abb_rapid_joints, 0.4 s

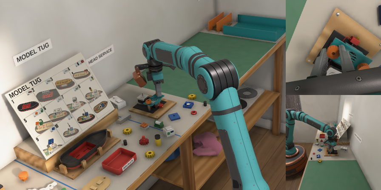R joints 4 22 82 0 77 -75, 868 -59 66, 0 0 -100, -95 32 0, 25. Camera -713 709 1051, 80 -35 -49, -46 -88 -12
MoveAbsJ [4.2,21.6,81.6,0.0,76.5,-75.5], vmax, fine, tool0;
g_MoveTo 24.5;

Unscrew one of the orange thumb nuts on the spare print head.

MoveAbsJ [4.2,21.6,81.6,0.0,76.5,-129.9], vmax, fine, tool0;
g_MoveTo 14.0;
